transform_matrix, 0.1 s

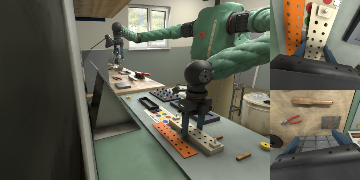R 760 -407 1135, 0 0 -100, 0 100 0, 110. L 888 438 895, 0 0 -100, -98 19 0, 58. Base. Camera 1299 707 1193, -50 -81 -30, -84 54 -3
right matrix: -1.000 0.000 -0.002 0.760 0.000 1.000 0.000 -0.407 0.002 0.000 -1.000 1.135; gripper: 0.110
left matrix: -0.185 -0.983 0.000 0.888 -0.983 0.185 -0.001 0.438 0.001 0.000 -1.000 0.895; gripper: 0.058
base: 0.000 0.000 0.000

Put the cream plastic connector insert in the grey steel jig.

right matrix: -1.000 0.000 -0.002 0.760 0.000 1.000 -0.001 -0.406 0.002 -0.001 -1.000 1.135
left matrix: -0.185 -0.983 0.001 0.889 -0.983 0.185 0.000 0.439 0.000 -0.001 -1.000 0.899; gripper: 0.048
